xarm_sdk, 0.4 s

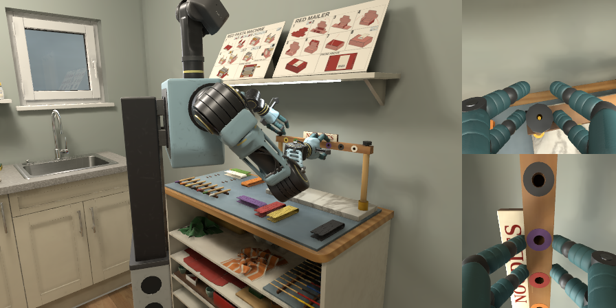R 600 184 1146, 86 50 1, 1 0 -100, 21, tips 19 -18 131, 19 19 131, -19 19 131, -19 -18 130. L 517 405 1191, 73 21 -65, 27 -96 0, 20, tips 19 19 130, 19 -17 130, -19 -22 131, -19 24 131. Base. Camera -85 -911 1368, 25 95 -20, 96 -26 -2
right.set_servo_cartesian([600.2, 184.1, 1146.1, -89.4, -0.2, -59.9])
right.set_gripper_position(157)
right.move_thumb(18.7, -18.0, 130.9)
right.move_index(18.6, 18.8, 130.6)
right.move_middle(-18.6, 18.7, 130.6)
right.move_ring(-18.6, -18.1, 130.3)
left.set_servo_cartesian([517.3, 405.4, 1191.3, 179.9, -49.7, 15.8])
left.set_gripper_position(151)
left.move_thumb(18.6, 18.9, 130.3)
left.move_index(18.6, -17.1, 129.5)
left.move_middle(-18.6, -22.2, 130.7)
left.move_ring(-18.6, 23.6, 131.0)
base.move(0.0, 0.0, 0.0)

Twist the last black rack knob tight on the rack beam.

right.set_servo_cartesian([600.5, 184.5, 1142.1, -89.6, -0.3, -59.8])
right.set_gripper_position(46)
right.move_thumb(18.8, 13.9, 113.8)
right.move_index(19.6, -26.1, 98.7)
right.move_middle(-17.6, -25.3, 100.6)
right.move_ring(-17.6, 28.0, 92.3)
left.set_servo_cartesian([517.4, 400.3, 1189.2, 179.8, -49.2, -21.0])
left.set_gripper_position(0)
left.move_thumb(18.6, -8.4, 117.3)
left.move_index(18.6, 21.5, 106.3)
left.move_middle(-18.6, 20.0, 106.7)
left.move_ring(-18.6, -19.4, 106.8)
